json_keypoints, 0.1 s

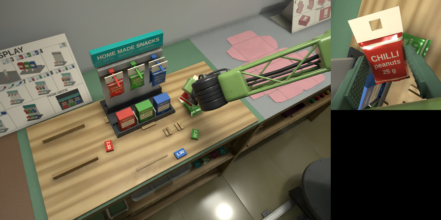R 1045 -7 141, 19 -61 -77, -91 20 -38, 59. Base. Camera 1066 561 806, 8 -57 -82, -98 -21 5
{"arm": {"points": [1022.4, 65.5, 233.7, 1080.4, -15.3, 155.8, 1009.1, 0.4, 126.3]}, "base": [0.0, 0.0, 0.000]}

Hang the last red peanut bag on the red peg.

{"arm": {"points": [1043.6, 96.7, 231.0, 1106.4, 14.1, 160.6, 1038.8, 17.7, 133.7]}, "base": [0.1, 0.1, 0.000]}
